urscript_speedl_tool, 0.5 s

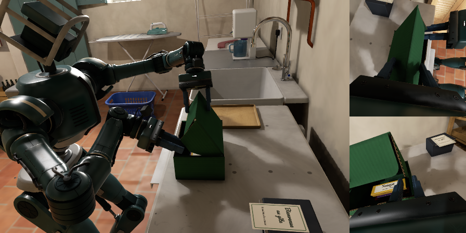R -22 430 667, 89 44 -14, -18 3 -98, 24. L 45 372 802, -1 82 -58, -99 9 15, 63. Base. Camera 554, -4 44 90, 100 9 0

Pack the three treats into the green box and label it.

speedl(in_tool([0.041, 0.114, -0.001, 0.55, -0.41, -0.44]), a=5) # right
rq_move(192) # right
speedl(in_tool([-0.032, 0.043, 0.042, 0.24, 0.01, 0.16]), a=5) # left
rq_move(112) # left
set_base([0.000, 0.000, 0.000])
